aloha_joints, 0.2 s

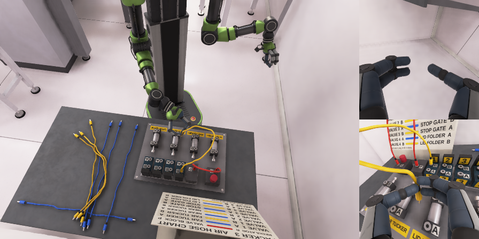R joints 6 -14 99 77 -43 25, 579 -192 142, 93 -5 -37, -10 -99 -11, 0, tips 0 -9 126, 12 4 132, -12 9 130. L joints 63 -9 120 20 -99 -74, 384 480 200, 87 -17 -47, -44 21 -88, 31, tips 0 24 129, 12 -24 130, -12 -24 130. Torso joints 735. Base. Camera 989 -397 1073, -46 22 -86, 39 92 2
[1.108, -0.153, 2.087, 0.353, -1.732, -1.284, 0.24, 0.000, 0.024, 0.129, 0.012, -0.024, 0.130, -0.012, -0.024, 0.130, 0.102, -0.240, 1.727, 1.344, -0.759, 0.443, 0.00, 0.000, -0.009, 0.126, 0.012, 0.004, 0.132, -0.012, 0.009, 0.130, 0.735, 0.000, 0.000, 0.000]

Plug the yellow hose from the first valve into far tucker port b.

[1.108, -0.153, 2.085, 0.353, -1.730, -1.285, 0.25, 0.000, 0.024, 0.130, 0.012, -0.024, 0.130, -0.012, -0.024, 0.130, 0.100, -0.239, 1.724, 1.344, -0.757, 0.443, 0.00, 0.000, 0.002, 0.119, 0.012, -0.009, 0.122, -0.012, -0.002, 0.123, 0.735, 0.000, 0.000, 0.000]
